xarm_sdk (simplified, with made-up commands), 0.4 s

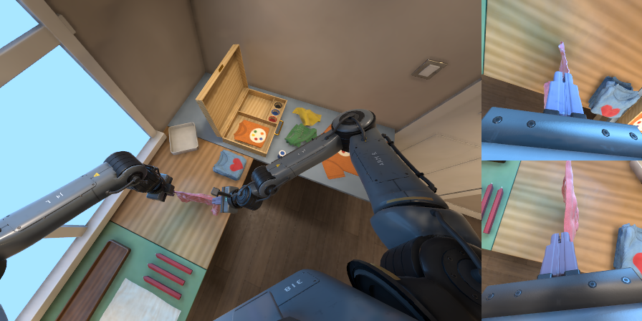R 358 23 273, 33 55 -76, 89 -44 7, 2. L 472 188 277, 0 0 -100, 82 -57 0, 2. Base. Head -25 67. Camera 213 -25 965, 36 -17 -92, -42 -91 0
right.set_servo_cartesian([358.3, 22.9, 273.4, 175.1, -39.9, 66.9])
right.set_gripper_position(17)
left.set_servo_cartesian([472.2, 187.9, 277.0, 179.9, 0.2, 55.1])
left.set_gripper_position(17)
base.move(0.0, 0.0, 0.0)
head.move(-24.6, 66.6)

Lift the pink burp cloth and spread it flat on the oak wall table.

right.set_servo_cartesian([358.4, 23.3, 273.4, 175.0, -39.9, 66.8])
right.set_gripper_position(0)
left.set_servo_cartesian([472.2, 188.3, 277.0, 179.8, 0.2, 55.0])
left.set_gripper_position(0)
base.move(-45.7, 3.3, -9.8)
